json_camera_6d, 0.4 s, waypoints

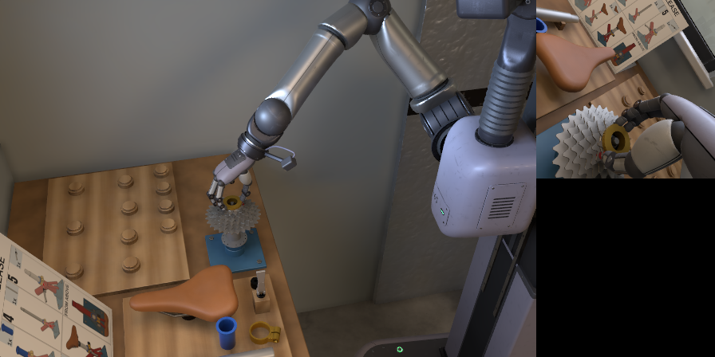R -73 46 1296, 1 75 66, -92 26 -28, 33, tips 11 17 104, 20 61 105, 6 65 105, -8 35 48. Base. Camera 1044, -1 -76 -65
{"arm": {"position": [-0.073, 0.046, 1.296], "rotation": [0.387, 0.603, -0.697, -0.922, 0.263, -0.284], "gripper": 0.033, "thumb": [0.011, 0.017, 0.104], "index": [0.020, 0.061, 0.105], "middle": [0.006, 0.065, 0.105], "ring": [-0.008, 0.035, 0.048]}, "base": [0.000, 0.000, 0.000]}

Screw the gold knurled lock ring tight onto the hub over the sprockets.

{"arm": {"position": [-0.074, 0.044, 1.298], "rotation": [-0.558, 0.550, -0.622, -0.830, -0.365, 0.422], "gripper": 0.018, "thumb": [0.015, 0.029, 0.102], "index": [0.020, 0.056, 0.104], "middle": [0.005, 0.056, 0.103], "ring": [-0.008, 0.036, 0.047]}, "base": [0.000, 0.000, 0.000]}
